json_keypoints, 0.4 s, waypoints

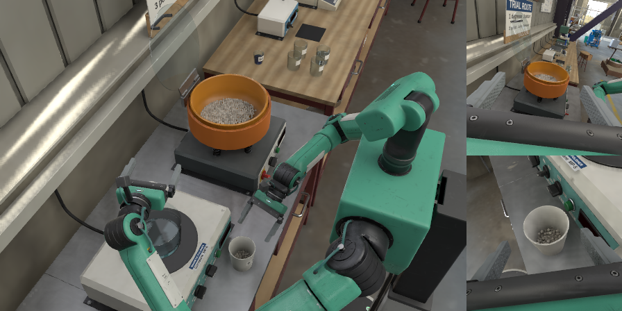R 396 38 143, 23 77 -60, 96 -29 0, 103. L 609 216 558, 21 -97 -9, -98 -21 1, 110. Camera 123 825 1438, 27 -61 -74, -92 -40 -1
{"right": {"points": [368.2, -54.3, 215.4, 336.8, 55.5, 143.6, 454.6, 20.0, 143.3]}, "left": {"points": [584.0, 332.9, 568.9, 545.9, 202.2, 558.7, 672.9, 230.0, 557.8]}}

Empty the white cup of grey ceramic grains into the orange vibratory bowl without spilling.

{"right": {"points": [382.2, -13.0, 152.4, 350.8, 96.8, 80.6, 468.6, 61.3, 80.3]}, "left": {"points": [584.1, 333.1, 568.8, 546.1, 202.5, 558.5, 673.1, 230.3, 557.8]}}
